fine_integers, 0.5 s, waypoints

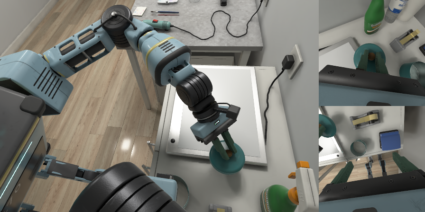R 547 -43 263, 0 0 -100, 0 -100 0, 110. L 683 167 101, 51 -49 -71, -70 -72 0, 20. Camera 591 -41 638, -20 53 -82, 98 17 -13
54740,-4280,26316,-31412,6,-4,11000,68264,16700,10104,24712,-10056,10229,1998

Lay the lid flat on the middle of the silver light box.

54736,-4266,26320,-31415,4,-4,11000,66568,32697,9927,24777,-9958,10256,0
